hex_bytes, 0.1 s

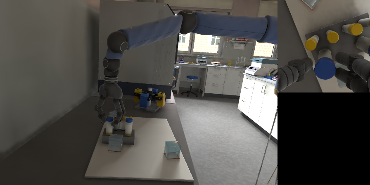R -115 347 853, -1 100 0, 93 1 -36, 37, tips 0 -30 177, 15 29 178, -15 30 178. Base. Camera 463, 2 24 97, 100 -7 0

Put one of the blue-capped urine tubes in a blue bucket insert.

7FE801804800800800E438007F380180080D8018007EC801800800800
